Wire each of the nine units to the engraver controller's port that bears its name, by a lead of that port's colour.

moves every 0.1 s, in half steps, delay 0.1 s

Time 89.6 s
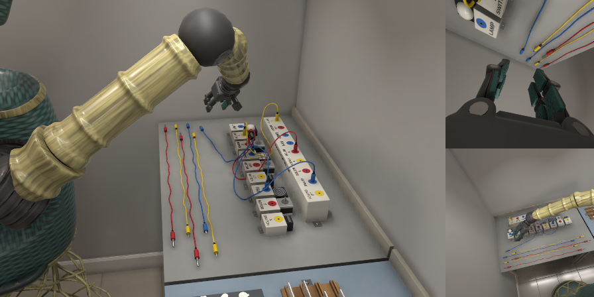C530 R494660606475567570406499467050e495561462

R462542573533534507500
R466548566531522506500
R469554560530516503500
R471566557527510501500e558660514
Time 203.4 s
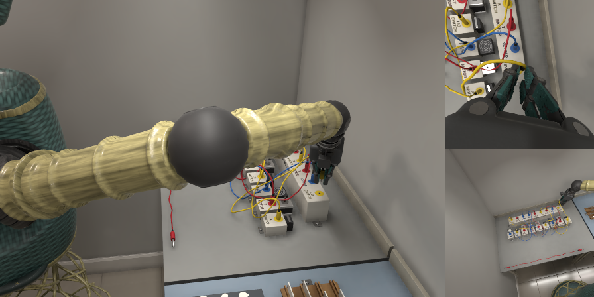C530 R572661492511592537596500472012e496575378

R497522496501500498500
R497532496500500496500
R499536497
R499528502
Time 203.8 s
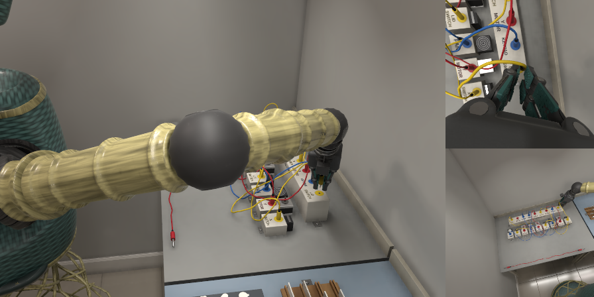C530 R572668492512592537596499472012e497576378

R499520502
R498514499e505510498
R498514499e505510498
R499520502e505508503
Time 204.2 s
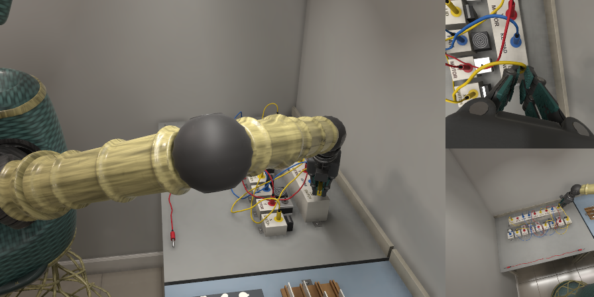C530 R572672492512592538596498472012e498578378

R499524502e504508505
R499524502e506508506
R497524501e506508506
R498520499
